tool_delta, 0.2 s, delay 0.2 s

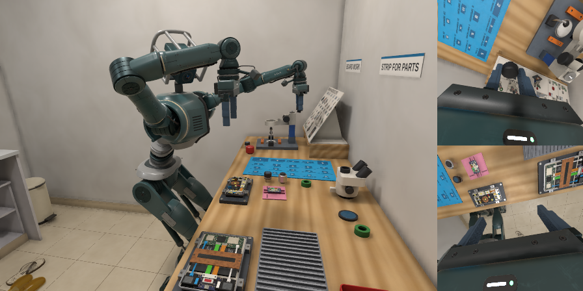R 30 152 802, 0 100 0, -23 0 -97, 110. L 421 212 1345, 5 100 0, 2 -1 100, 33. Base. Camera 484, -1 29 96, 100 5 0

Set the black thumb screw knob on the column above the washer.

R500500500 L498539500494498465468 B500500500
